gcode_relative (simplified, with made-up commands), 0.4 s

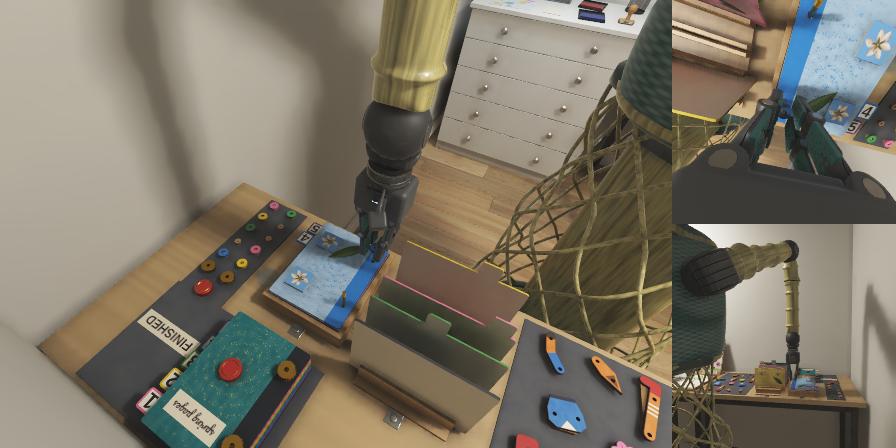R 587 -117 901, 0 -1 -100, 56 -83 1, 15. Base. Camera 834 220 1375, -31 -62 -72, -91 42 3

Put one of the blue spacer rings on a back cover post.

G91 G1 X-0.1 Y-0.4 Z-27.0 A0.0 B0.0 C0.0 S12.0
